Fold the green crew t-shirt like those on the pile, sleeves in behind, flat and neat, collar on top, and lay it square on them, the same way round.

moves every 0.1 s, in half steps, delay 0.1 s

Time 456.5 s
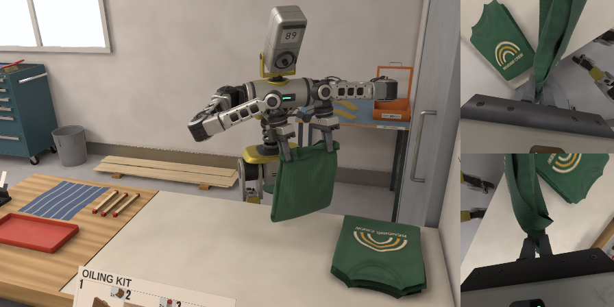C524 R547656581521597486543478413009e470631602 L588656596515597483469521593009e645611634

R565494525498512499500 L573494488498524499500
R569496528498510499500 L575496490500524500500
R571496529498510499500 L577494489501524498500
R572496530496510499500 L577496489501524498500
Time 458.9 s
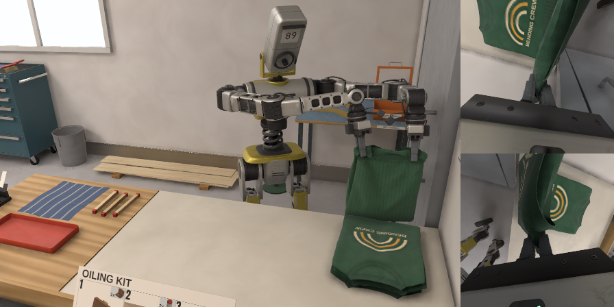C524 R616661594514595473512471405009e537618614 L657661580502597477534521591009e670621662

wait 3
L499498502
R499498502
hold
hold
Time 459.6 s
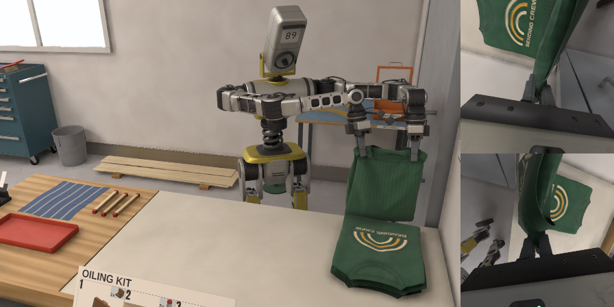C524 R616661594514595473512471405009e537618614 L657661580502597477535521591009e670621662

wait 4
R499500497 L499498497
R498500493 L498498493
R497500484497500501500 L497500484
R497500478 L497500478498500499500
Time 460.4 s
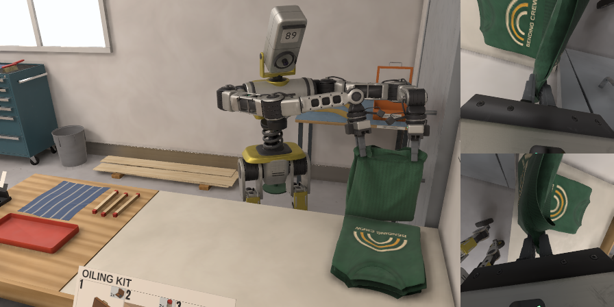C524 R615661593514595473512471405009e537618614 L657660579502597477535521591009e669621662

R495500471 L495502471
R490500465497502501500 L493502464496502501500
R488502458496502501500 L488502458496502501500
R489502456 L489502456496502501500
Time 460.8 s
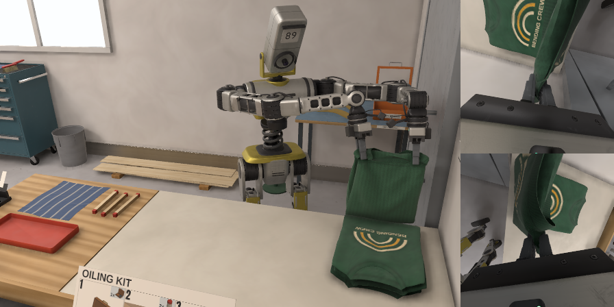C524 R614661586513595471512470405009e536618614 L656661572501597475535523591009e667621657

R489504456496500501500 L489504456496500501500
R487504456496502501500 L489504456496500501500
R486504458496506501500 L489506456496500501500e477494467
R484506457496508499500 L486508458496500501500
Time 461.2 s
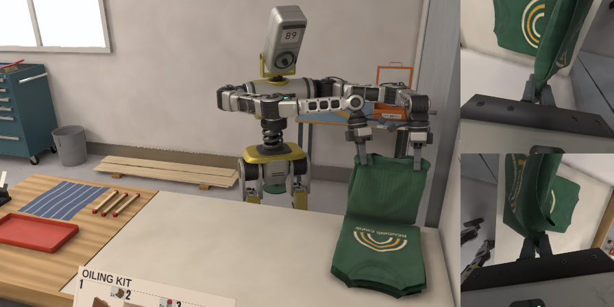C524 R612662577512594468511467406009e536618613 L653662563500596472535526590009e662621649

R486512458496508499500 L484510457494500500500
R484514457497510497500 L484514459494502500500
R483516461497510497500 L484516459495502503500
R482518458496510499500 L484518459495500503500
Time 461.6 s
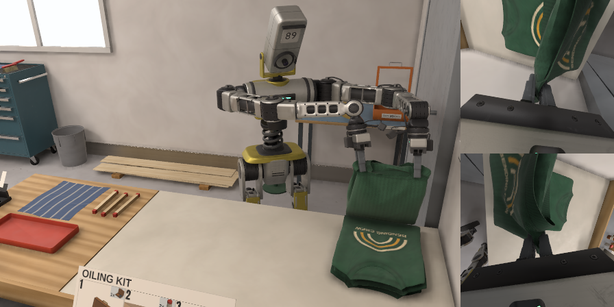C524 R608665568511593466505465406009e535619613 L650664554500595469535529589009e657621643

R483520461496512499500 L483520461496500501500
R486522464497512497500 L485522462496500501500
R484524463497512495500 L486524464
R484526463499512496500 L484524463496500501500
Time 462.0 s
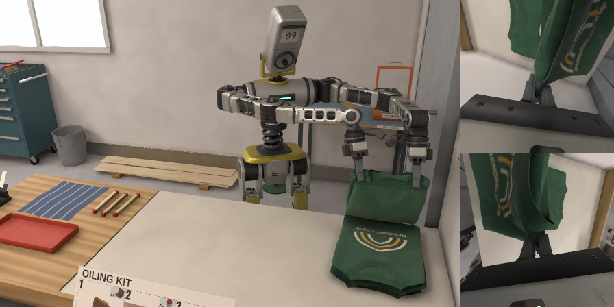C524 R605669560510592463496463407009e535622612 L647669545498594467534532589009e651623636

R486526466499512497500 L486526466
R490526472497510497500 L489528469
R489522475497508497500 L492524474497502501500
R490518480499506496500 L492518479
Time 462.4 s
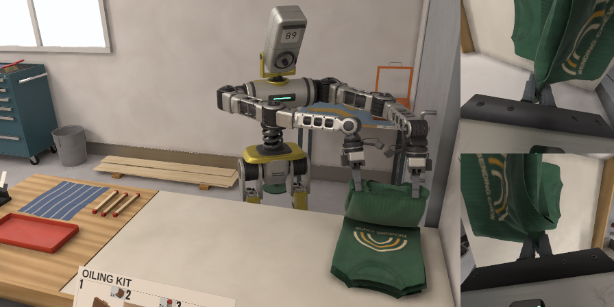C524 R602675553509592461488462408009e537625613 L644675539498594466534533588009e643626630

R494512487499504497500 L495512488498500499500
R497508495 L496506492
R499504497500502500500 L499502496498500499500
hold
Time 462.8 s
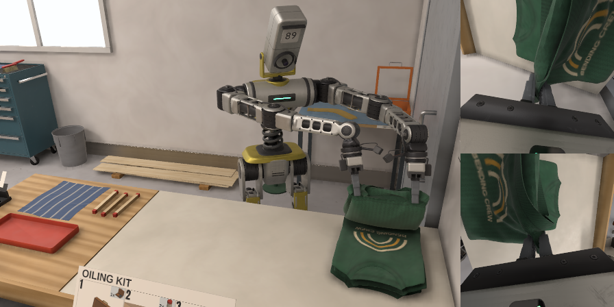C524 R601677550509591460486462409009e536627613 L643677536498594465534534588009e638627627

L500500500
hold
hold
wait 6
R500500500496500499500
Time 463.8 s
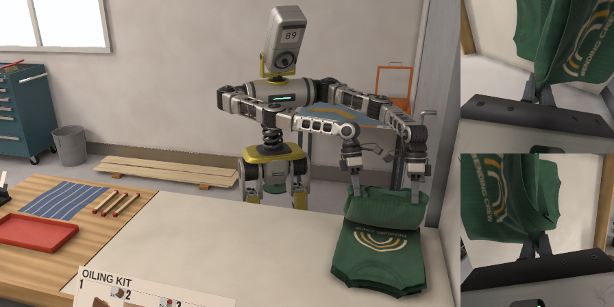C524 R601678550509591461485462409009e537627614 L643677536498593464534534588009e638627627

R500500500494500498500 L500500500
R501502498490498497500 L500502500497500501500
R501504498491498495500 L500506500
R501506498489498494500 L502508501497500501500
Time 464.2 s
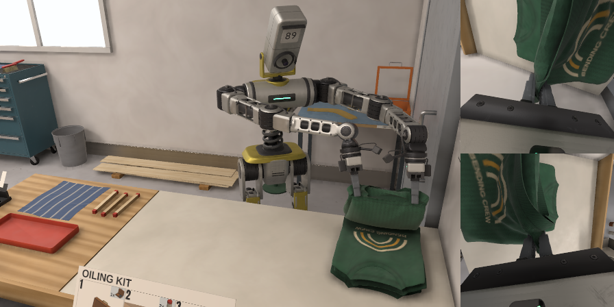C524 R601678550511589456486458410009e534627611 L643678536497593464534535587009e639627628

R500506500489498494500 L500506500
R500506500490498497500 L500506500497500501500
R500504500494498498500
R500502500496498499500
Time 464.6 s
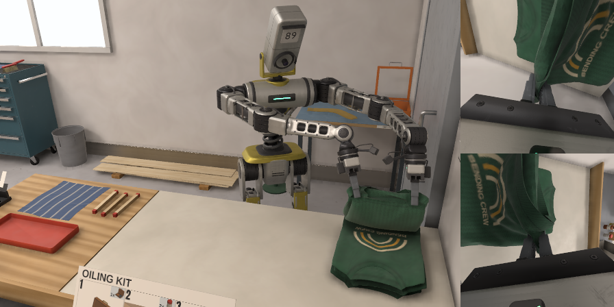C524 R601679550515586450486452413009e528628608 L643679536497593462533536587009e640628628

L500500500
R500500500
hold
hold
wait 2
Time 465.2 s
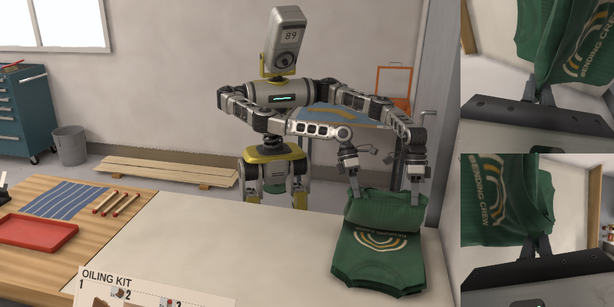C524 R601679550515585450486452414009e527629607 L643679536497593462533536587009e640628629

R501500498
hold
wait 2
L499500502
R501498504 L500500506 B502500499
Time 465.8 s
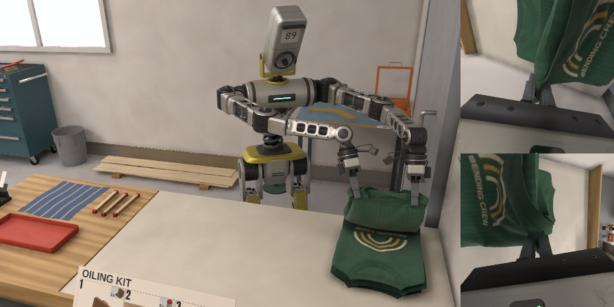C524 R601680550515585450486452414009e527629608 L643679536497593462533536587009e640628629

R499494510 L501496511 B505500498
R498496514e487510496 L502496513 B508500498
R498500518e487528496 L500498519 B510500497
R501502523e489540501 L502502526 B511500497
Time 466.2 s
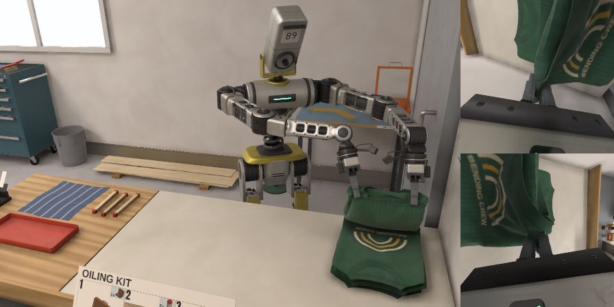C524 R601679550515585450486452414009e526629605 L643679536497593462534537587009e644628629

R502500528498500499500e491542501 L501500530 B512500496
R503498530498498499500e492540504 L502500532500498500500 B514500496
R500500532e494540504 L502500534 B515500495
R500500532e498538508 L504500535 B516500495
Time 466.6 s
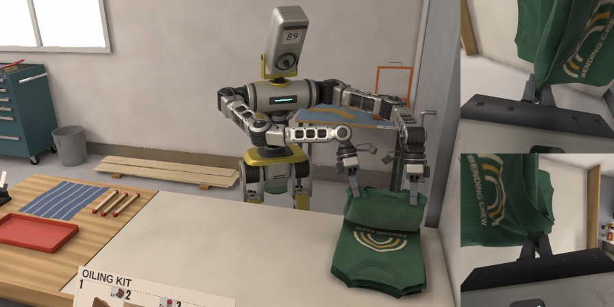C524 R600679550515585449486451414009e524638600 L642679536497593462534537587009e651628628

R502500534500500500500e499534508 L504500535 B516500495
R504500533500498500500e503530509 L505500535499498502500 B515500495
R505502531e503528509 L505500535 B514500495
R505500531e503524509 L506498533500498500500 B513500496
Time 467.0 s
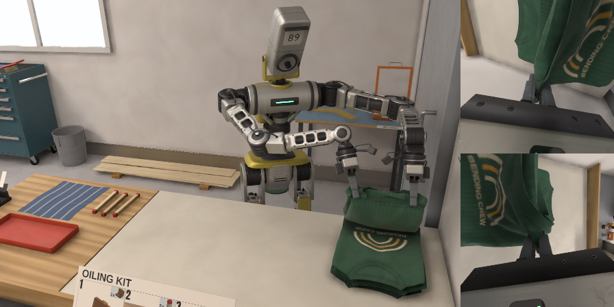C524 R600679549515585449485451414009e523645596 L642679535496592462534537587009e658628627

R505498529500498500500e505520510 L505498529 B512500497
R505500523e504514508 L505500523 B510500497
R505500518e504510506 L504500520 B508500497
R504500514e503510505 L503500516500498500500 B506500498
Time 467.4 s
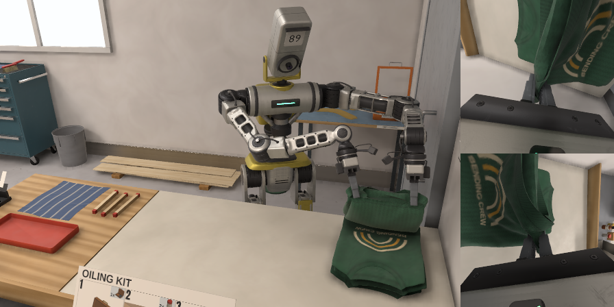C524 R600679549515585450485452414009e524650593 L642679535496593462534537587009e663628626

R503498509 L503498509
L504498506 B501500500
R503504503498498499500 L505502504
hold
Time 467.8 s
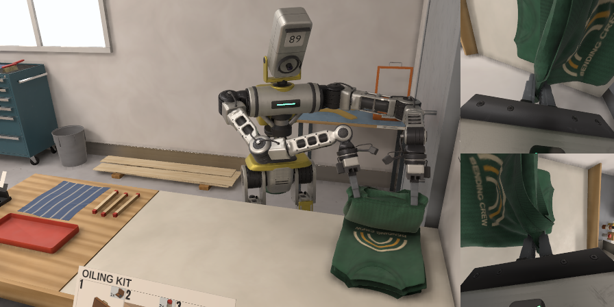C524 R601679550515585450485451414009e524651592 L643679536497593462534536587009e665628626

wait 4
R500500500
hold
R499500497 L499500497
R497502495 L497502495
R495508490503502499500 L497508491
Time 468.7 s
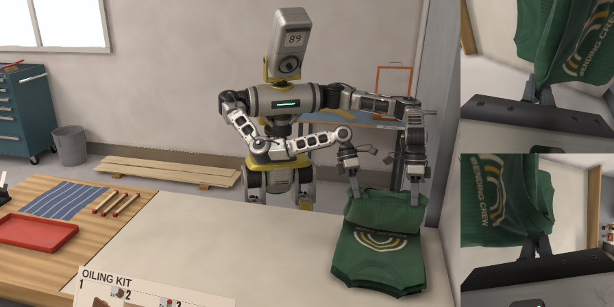C524 R601680550516585449486451414009e524651592 L643679536497593463534536587009e665629626

R494514486 L494514486
R492520479503502499500 L494520479
R491524476505502497500 L493526477498500499500
R491528476505502497500 L491528476
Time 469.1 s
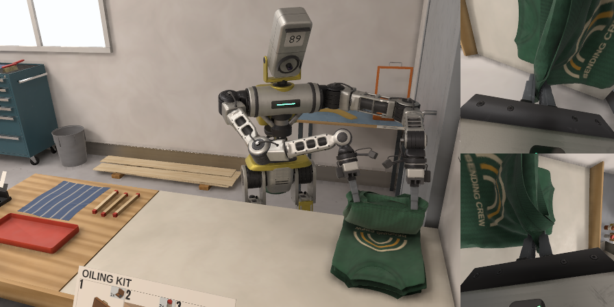C524 R600682547516586451485453413009e523652592 L642682533496593463534536587009e663630623

R491528476505504497500 L491530476
R491528476505504497500 L491530476
R492530479504502499500 L491532476497500501500
R490532478503504499500 L491532476
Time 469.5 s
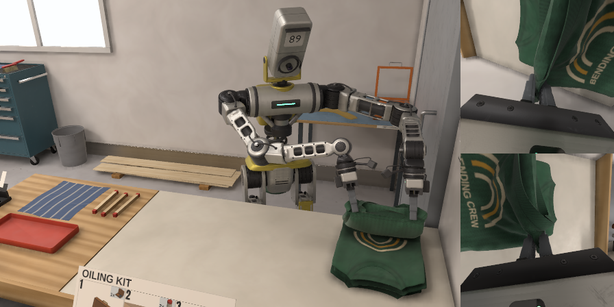C524 R598688541516587454482457412009e523653592 L640689528497592462534537587009e658633618

R492534479 L493534477496500499500
R490536478501506498500 L490536478
R492538479500506500500 L490536478
R492538480500506500500 L492538479498500499500
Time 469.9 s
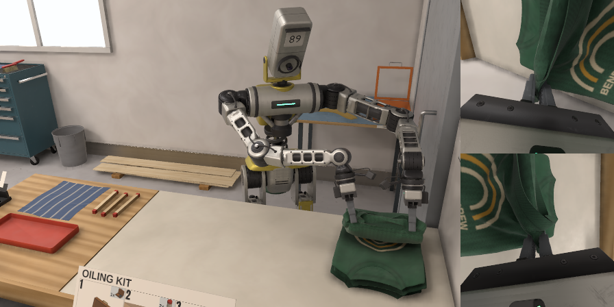C524 R596696537515588455479459411009e523654593 L638696523497592461534538586009e654636614

R492538480499506497500 L493538481496500499500
R492538480499506497500 L493538481
R493536483499506497500 L493536483
R494534486499506497500 L493534483497500501500
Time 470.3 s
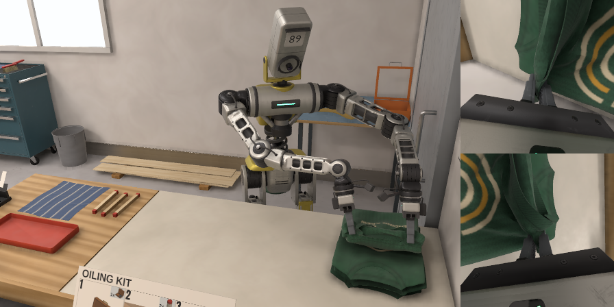C524 R594704532514588455476459412009e525656594 L636704518497591459534539586009e648640611

R494532486499506497500 L494534486496500501500
R495528488e511494499 L495528488
R496522492498504499500 L498520493
R496512494 L499512496
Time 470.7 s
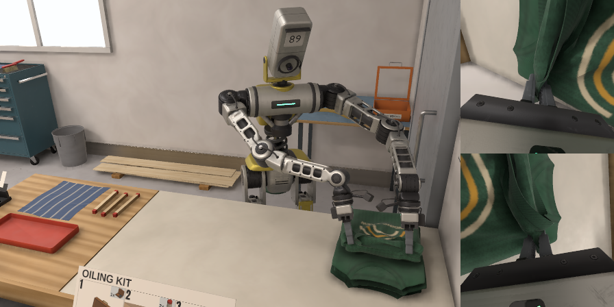C524 R593711529514588454472459413009e526656595 L635711515497591458534540585009e643644608

R499508497 L499508496
R499504497500502500500
hold
hold
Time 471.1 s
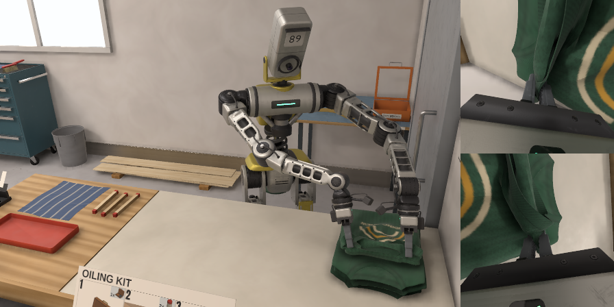C524 R593713529513587453471458414009e527656596 L635713515497591458534541585009e641645607

hold
hold
R497494491500500500513 L497496491497498501513
R493490481498500499529 L493492483496498501529
R492488479496500499500 L490488478496498501500
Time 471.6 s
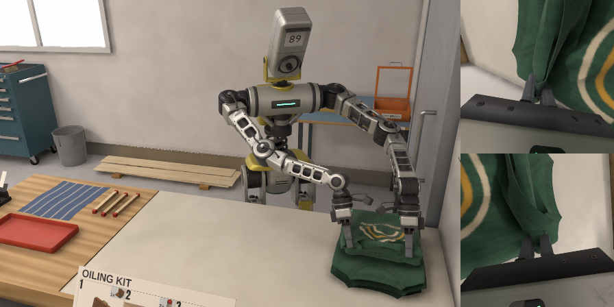C524 R593713528513587453471458414022e527655595 L635713514497590457533541585022e640645607

R492488479496502499516 L490488478496500501516
R493488481496502501500 L492488480496500501500
R496490486496500501514 L492490485496498499514
R495492488496500501500 L496492486496498499500
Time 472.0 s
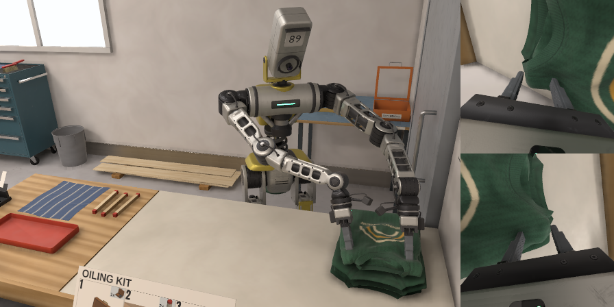C524 R591710523513586451469456416054e528653595 L633711509497589455532544584054e636645605

R495494488496500499512 L495492488494500500512
R497494491496500499500 L497494491
R496494492496500499509 L498496493496498499508
R497496497496500501500 L497496497496498499500
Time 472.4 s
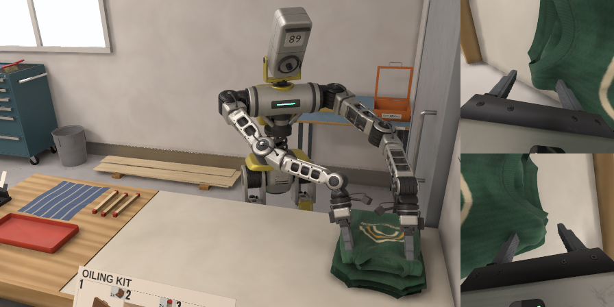C524 R590709521513584448469454417080e527653594 L632709507497587452532547583080e635644604

R498500499496502501500 L500498500496500501500
R499500502496502499500 L502498501496500501500
R502498501496500499500 L499500502496500501500
R500500500
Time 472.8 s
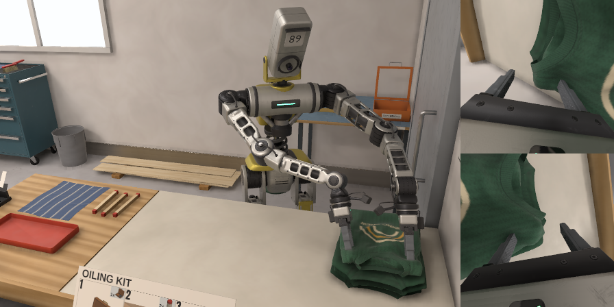C524 R590708521513583445469451419089e525654594 L632708507498586449531549581088e637644605

L502500501
hold
hold
hold
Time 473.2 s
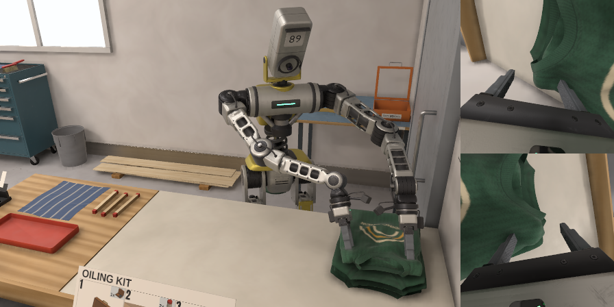C524 R590708521513582445469450419089e525654594 L632708507498585448531550581088e638644605

hold
R499500497 L499500497498498499500
R499502497497500501500 L499502496
R499504497 L497504495497500501500
R499506497496500501500 L497506495
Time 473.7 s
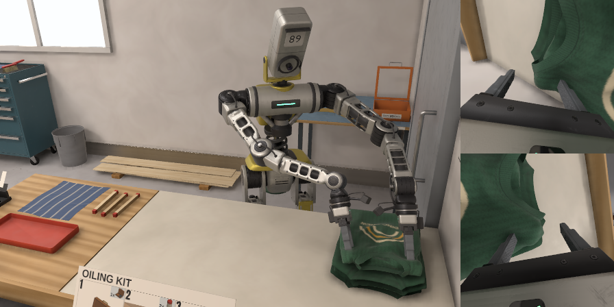C524 R590709520513582444469450419089e525654594 L632708506498585447531551580088e637644605

R497504495 L499506496497500501500
R497504495496500501500 L498504493496500501500
R498504493 L498504493496500501500
R497506495497500501500 L498506493
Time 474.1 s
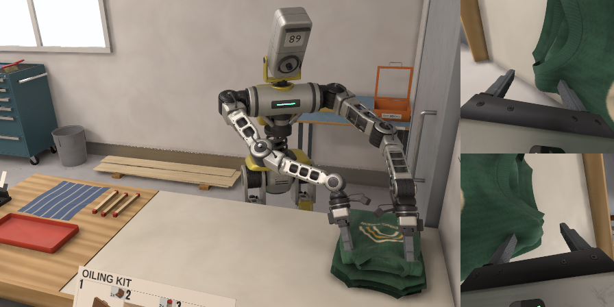C524 R589709519513580442469447421089e525655594 L631709505497583445530553579088e636645605

R497504495497500501500 L499506496497500501500
R497504497497500501500 L499504496
R499504497 L501502498498500499500
hold
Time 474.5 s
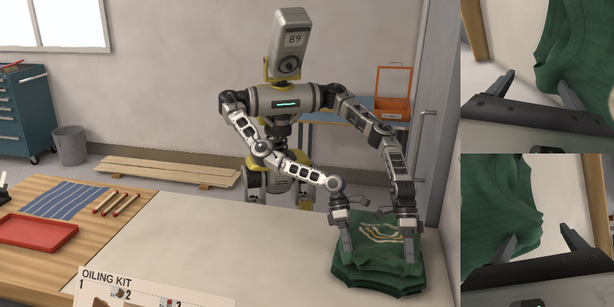C524 R589710519512579440470446422089e525655594 L631710504497583444530555578088e635646605

hold
R500500500
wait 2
R500502500 L500504500
R500504500 L500506500
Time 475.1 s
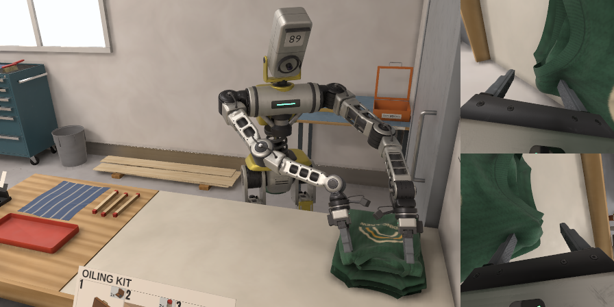C524 R589710519512579440470446422089e525655594 L631710504497582443530555578088e635646605

L498508499
R500504500 L500508500
L500508500
R501504498 L500508500
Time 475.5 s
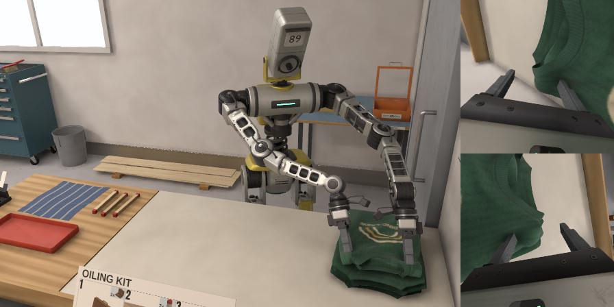C524 R589711519512579440470446422088e525655594 L631711504497582443530555578088e634647605

R501504498 L500510500
R501504498
hold
hold
hold
